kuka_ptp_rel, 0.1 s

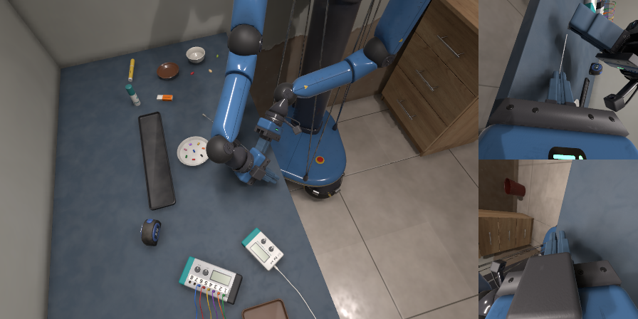R joints -11 36 43 41 -89 -54, 559 24 845, -26 62 -75, 79 -31 -53, 5. L joints -48 -1 84 -52 -46 -42, 497 -55 825, 85 -9 -53, 47 -37 80, 0. Torso joints 720. Camera 948 129 1659, -43 -25 -87, -42 91 -5

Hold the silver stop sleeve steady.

R: PTP_REL {A1 0.03, A2 0.20, A3 -0.57, A4 0.18, A5 0.14, A6 -0.11}
R: GRIP(0.1)
L: PTP_REL {A1 0.01, A2 0.05, A3 -0.12, A4 -0.05, A5 0.04, A6 0.07}
L: GRIP(3.0)
